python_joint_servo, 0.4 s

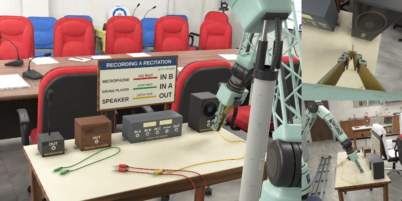R joints 25 36 112 42 19 -71, 792 -278 79, 37 7 -93, 13 -99 -2, 13. Torso joints 21. Base. Camera -739 888 780, 85 -44 -29, -44 -90 5
arm.servo_j([0.440, 0.627, 1.956, 0.741, 0.324, -1.246])
arm.gripper.move(0.013)
torso.move(0.021)
base.move(0.000, 0.000, 0.000)

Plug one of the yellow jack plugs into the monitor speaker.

arm.servo_j([0.432, 0.677, 1.880, 0.621, 0.285, -1.022])
arm.gripper.move(0.000)
